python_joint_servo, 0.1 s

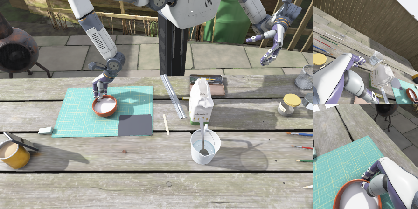R joints 9 114 -72 127 -135 58 49, 180 -612 776, 43 -44 -79, -90 -28 -34, 0, tips 15 38 123, 20 51 125, 5 54 124, -13 52 121, -28 50 110. L joints 29 28 -19 122 71 -70 64, 475 25 1002, -25 -88 -40, -97 22 13, 96, tips 15 12 123, 21 -106 124, 4 -106 125, -13 -107 122, -28 -104 102. Torso joints 625. Camera 931 -675 1577, -56 28 -78, 49 87 -3
right.servo_j([0.164, 1.983, -1.254, 2.217, -2.354, 1.014, 0.857])
right.gripper.move(0.000)
right.move_thumb(0.015, 0.038, 0.123)
right.move_index(0.020, 0.051, 0.125)
right.move_middle(0.005, 0.054, 0.124)
right.move_ring(-0.013, 0.052, 0.121)
right.move_little(-0.028, 0.050, 0.110)
left.servo_j([0.512, 0.486, -0.331, 2.127, 1.241, -1.226, 1.111])
left.gripper.move(0.096)
left.move_thumb(0.015, 0.012, 0.123)
left.move_index(0.021, -0.106, 0.124)
left.move_middle(0.004, -0.106, 0.125)
left.move_ring(-0.013, -0.107, 0.122)
left.move_little(-0.028, -0.104, 0.102)
torso.move(0.625)

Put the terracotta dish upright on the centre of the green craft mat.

right.servo_j([0.162, 1.967, -1.263, 2.210, -2.370, 1.013, 0.871])
right.move_thumb(0.021, 0.067, 0.109)
right.move_index(0.019, 0.031, 0.115)
right.move_middle(0.005, 0.048, 0.121)
right.move_ring(-0.012, 0.049, 0.119)
left.servo_j([0.511, 0.487, -0.330, 2.127, 1.242, -1.225, 1.109])
